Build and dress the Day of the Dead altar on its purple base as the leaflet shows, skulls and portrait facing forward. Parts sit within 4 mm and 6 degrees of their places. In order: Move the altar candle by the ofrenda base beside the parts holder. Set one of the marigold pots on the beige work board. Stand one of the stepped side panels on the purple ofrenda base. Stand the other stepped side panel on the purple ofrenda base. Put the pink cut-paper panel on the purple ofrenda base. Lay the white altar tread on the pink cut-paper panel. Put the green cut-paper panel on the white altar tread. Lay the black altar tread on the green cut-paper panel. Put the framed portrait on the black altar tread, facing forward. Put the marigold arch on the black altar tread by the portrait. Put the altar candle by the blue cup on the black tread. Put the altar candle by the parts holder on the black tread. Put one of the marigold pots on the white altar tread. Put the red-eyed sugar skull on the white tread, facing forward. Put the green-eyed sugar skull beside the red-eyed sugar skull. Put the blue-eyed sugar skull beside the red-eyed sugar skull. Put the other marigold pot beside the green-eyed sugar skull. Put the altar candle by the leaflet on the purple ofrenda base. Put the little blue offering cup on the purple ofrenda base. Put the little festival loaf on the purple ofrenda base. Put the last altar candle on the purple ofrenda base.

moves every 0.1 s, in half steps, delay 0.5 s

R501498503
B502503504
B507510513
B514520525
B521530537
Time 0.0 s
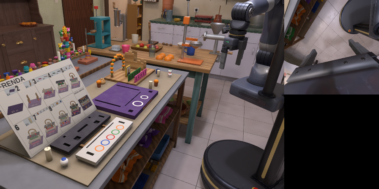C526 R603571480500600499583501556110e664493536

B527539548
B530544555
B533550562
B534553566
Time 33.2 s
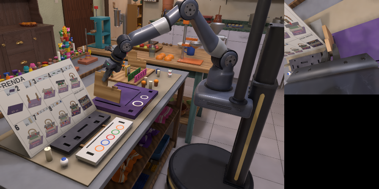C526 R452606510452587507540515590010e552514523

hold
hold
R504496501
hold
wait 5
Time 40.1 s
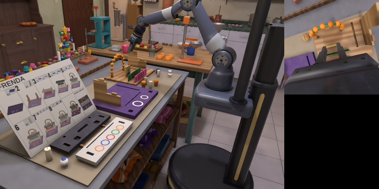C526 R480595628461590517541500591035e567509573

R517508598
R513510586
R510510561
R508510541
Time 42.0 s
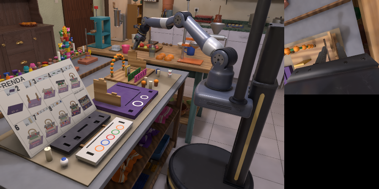C526 R486601673461590518541500591035e565534599

R503556499
R500564500
R500558500
R500534500
R503514499
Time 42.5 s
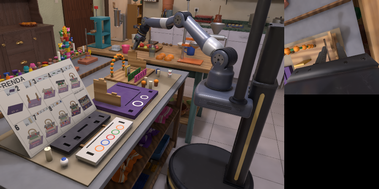C526 R486604672461590518541500591035e564535599

R503502499
hold
hold
R501498498500500500465
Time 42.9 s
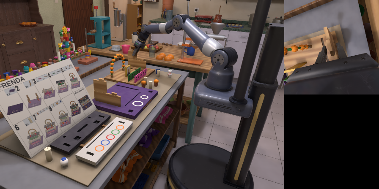C526 R486616673461590518541500591035e563539601

hold
hold
hold
hold
hold
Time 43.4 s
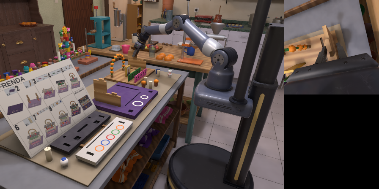C526 R486616673461590518541500591035e563539601

hold
hold
hold
hold
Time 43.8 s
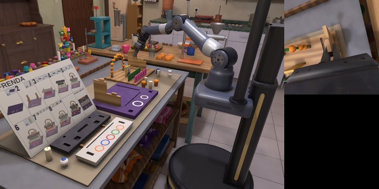C526 R486616673461590518541500591010e563539601

R503478497
R503456491
R503438469499500502500
R504436444497500501500
R504436425497500503500
R505442410497500503500
R504450403497500503500
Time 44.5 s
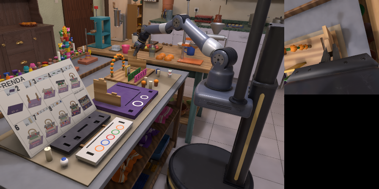C526 R486610671461590518541500591010e564537600

R502456401
R499464397496500500500
R500470396495500502500
R498478395
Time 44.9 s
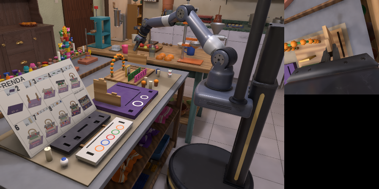C526 R487599656459590517542502591010e568520589

R496484396497498503500
R492492395
R491498392497500503500
R489504391497500503500
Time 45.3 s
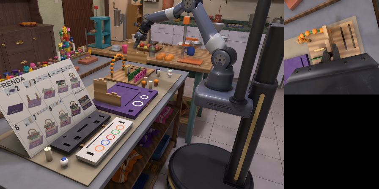C526 R487590631457589514542505591010e572507576

R487510395
R486518399497498503500
R484526398
R483532400497500503500
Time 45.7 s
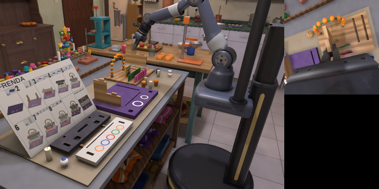C526 R485589611456589513541508591010e576500564

R481536406495500502500
R482538417495498502500
R483538430497498503500
R488532451
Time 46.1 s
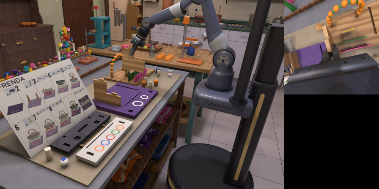C526 R481595585454588511541510591010e576497555

R494526470497500501500
R500514489
R501506496499500502500
hold
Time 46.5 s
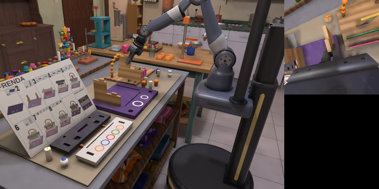C526 R478602569452587508540513591010e571499549

R502500501
hold
hold
hold
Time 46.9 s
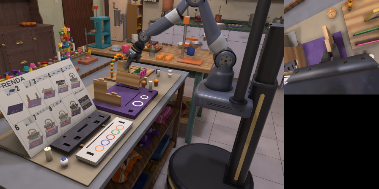C526 R476607565451587507540515591010e568500548

hold
hold
R503498503
hold
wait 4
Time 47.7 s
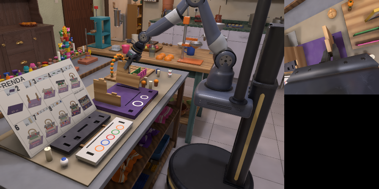C526 R476607565451587507540515591010e568500548

hold
R502508501
R503516499
R503518499
R502512501
R505504504
R506500507
R508500503503500499500
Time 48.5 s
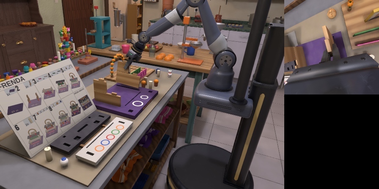C526 R477608565451587507540515591010e567501549

R506504496504500495500
R502508490507500492500
R495510490510500489500
R491516488513500488500
